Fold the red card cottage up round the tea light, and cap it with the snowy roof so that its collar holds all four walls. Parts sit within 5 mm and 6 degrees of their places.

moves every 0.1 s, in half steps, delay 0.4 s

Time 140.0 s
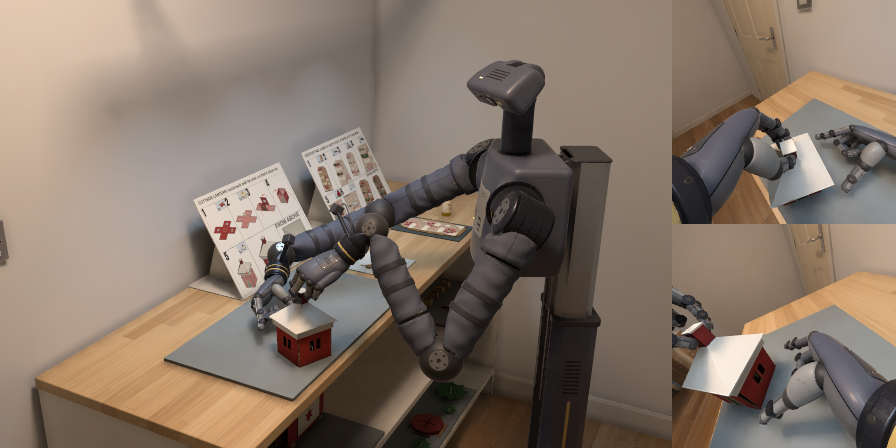C521 R463709649548551429417500444069t517486622i521605625m506535573r490540566l478539559e526673738 L477682630467590530578508562015t516470624i524440625m506440625r490457556l478458551e551700592

hold
hold
R497486506507500505500 Lt501491498i499505499m500503499
R492474509514500511500 Lt500499500i500500501m500501500
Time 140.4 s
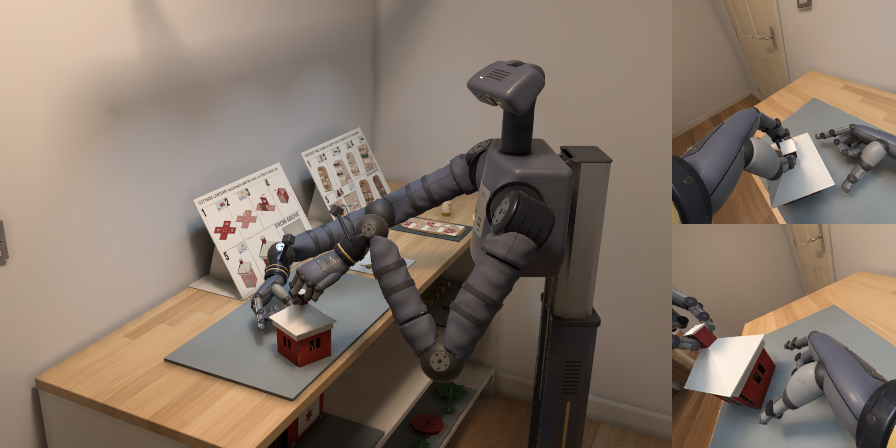C521 R463709649548551429417500444069t517486622i521605625m506535573r490540566l478539559e526673738 L477683630467589530578508562015t516470624i524440625m506440625r490457556l478458551e552701592

R490466512516500513500e485458528 Lt500502500i500498500m500498500
R492464513518500513500 L500500500t500503500i500497500m500497500
R489462514520500514500 L500498500t500503500i500496499m500496500
R492462513518500513500 L502494500t500507500i500491500m500491500r500501502l500501501
R492462513518500513500 L507476493t500514500i500484500m500484500r500502504l501502505
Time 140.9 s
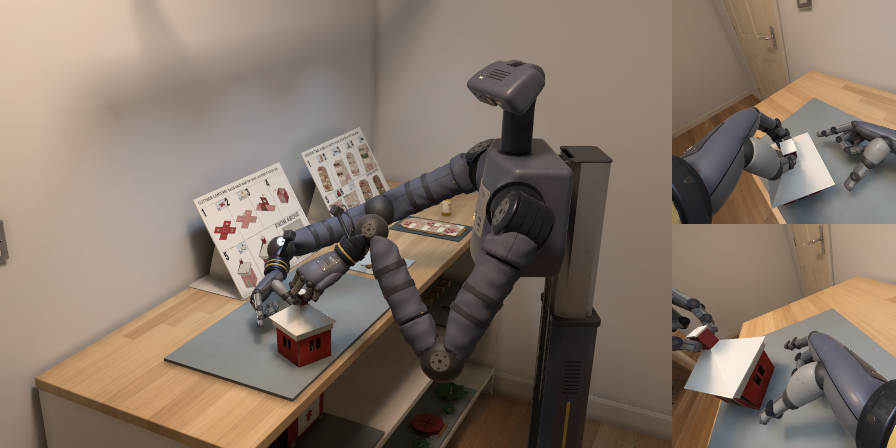C521 R462705651545558432417499444069t517486622i521605625m506535573r490540566l478539559e524668742 L477683630467589530578508562017t516471625i524439626m507439626r490457556l478458551e552701592

R492462513518500513500 L515460484i500485500m500485500r500501503l500501503
R492466511516500511500 L519454473r500501506l501502506e478482486
R494474509512500510500 L519456461e484482477
R495486505507500505500 L515468442r500501505e498488467
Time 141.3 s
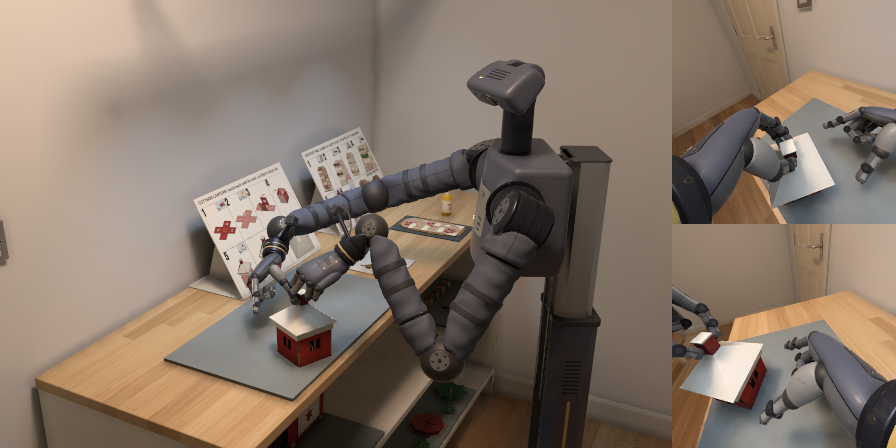C521 R460698654539570440417498444069t517486622i521605625m506535573r490540566l478539559e522661746 L477682630467590530578508562025t515475624i524435625m507435626r490457557l478458551e551700592

R498496502 L511480429r500500502l500500502e513494460
L509488426r500500502e520496459
L507490436e521496465
L504494464e514498480
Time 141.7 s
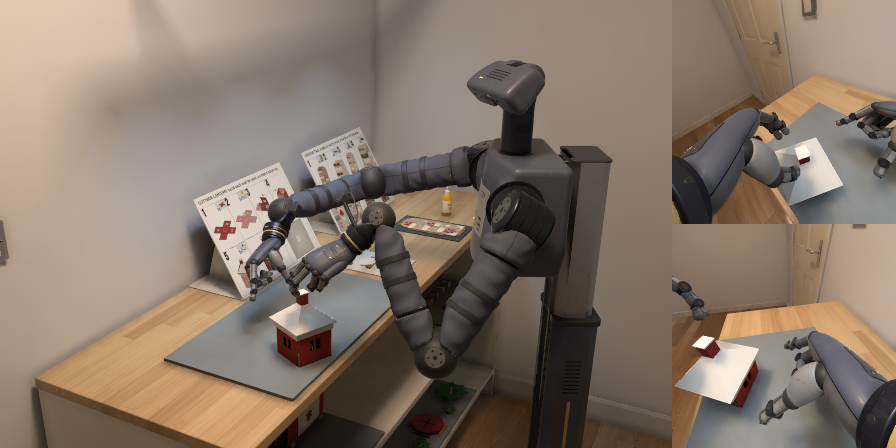C521 R458691656532580449417497444069t517486622i521605625m506535573r490540566l478539559e520652749 L481673624467589530578508562052t515487624i524420625m507420626r490459563l479461557e548697589

L502498490e505500495
L500500500500498500500e500500498
hold
hold
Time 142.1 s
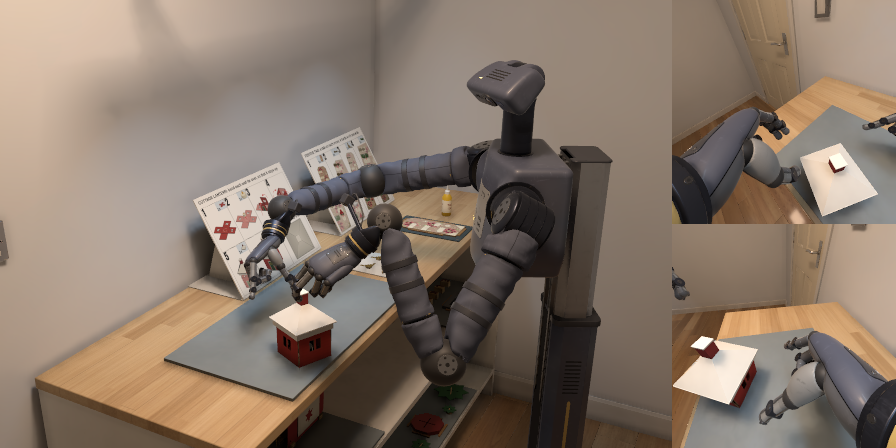C521 R457691657532581450417498444069t517486622i521605625m506535573r490540566l478539559e520651749 L483669608467589530578508562052t515487624i524420625m507420626r490459566l478461559e552696580

hold
hold
hold
hold
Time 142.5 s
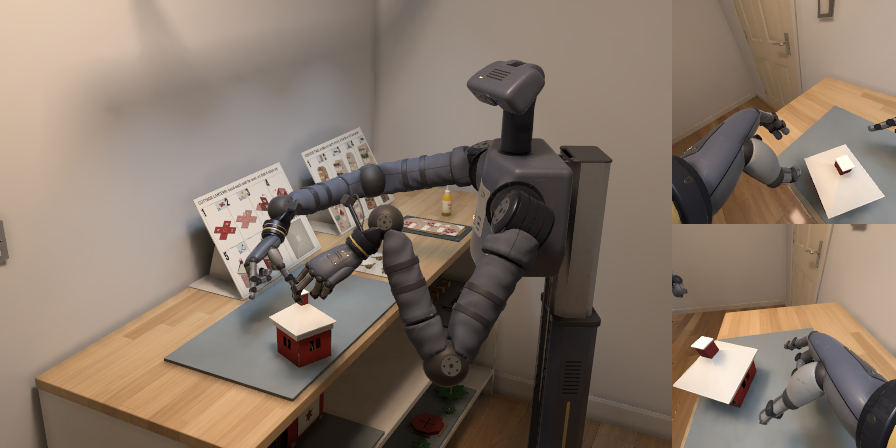C521 R457691657532580450417498444069t517486622i521605625m506535573r490540566l478539559e520652749 L483669608467589530578508562052t515487624i524420625m507420626r490459566l478461559e552696580

hold
hold
hold
hold
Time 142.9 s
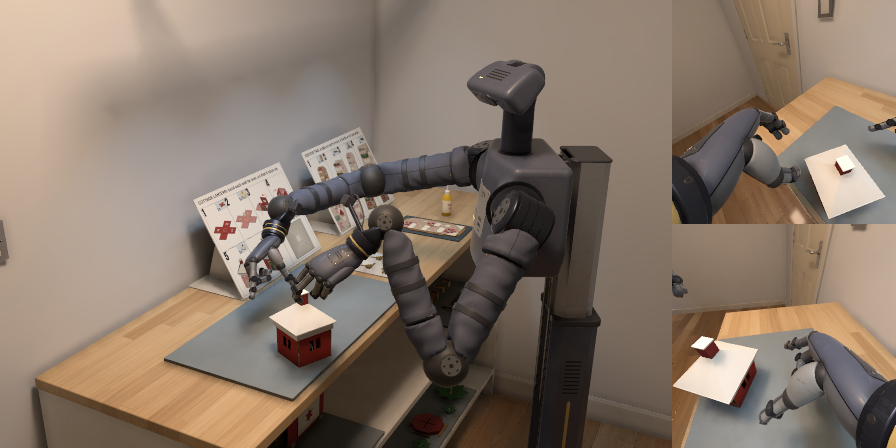C521 R457691657532580450417498444069t517486622i521605625m506535573r490540566l478539559e520652749 L483669608467589530578508562052t515487624i524420625m507420626r490459566l478461559e552696579

hold
hold
hold
hold
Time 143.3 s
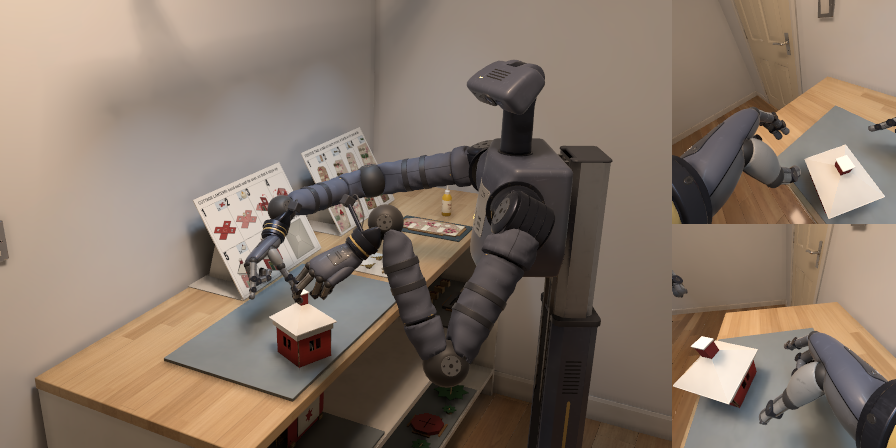C521 R457691657532580450417498444069t517486622i521605625m506535573r490540566l478539559e520652749 L483669608467589530578508562052t515487624i524420625m507420626r490459566l478461559e552696579

done
